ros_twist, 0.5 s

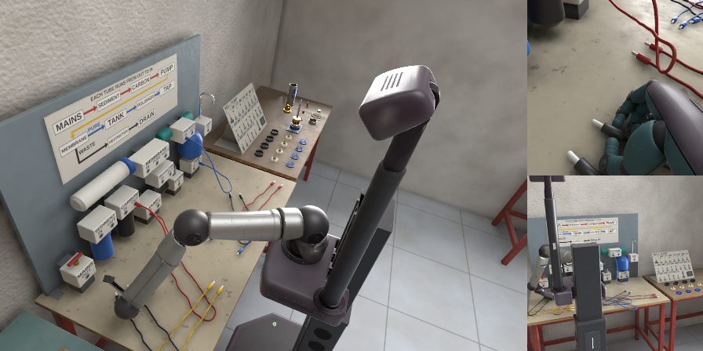R 590 199 -3, 50 -7 -87, -14 -99 0, 7, tips 18 28 106, 19 55 108, 6 44 74, -10 40 66, -21 39 59. Base. Camera 44 754 1161, 19 -76 -62, -93 -35 14

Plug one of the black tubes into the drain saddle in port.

twist: {linear: {x: 0.001, y: 0.001, z: 0.000}, angular: {x: 0.00, y: 0.00, z: 0.03}}
gripper: {position: 0.000}
thumb: {thumb_x: 0.007, thumb_y: 0.058, thumb_z: -0.032}
index: {index_x: 0.009, index_y: -0.041, index_z: -0.040}
middle: {middle_x: 0.000, middle_y: -0.001, middle_z: -0.007}
ring: {ring_x: 0.000, ring_y: 0.000, ring_z: -0.010}
little: {little_x: 0.001, little_y: 0.003, little_z: -0.007}
cmd_vel: {linear: {x: 0.000, y: 0.000}, angular: {z: 0.000}}
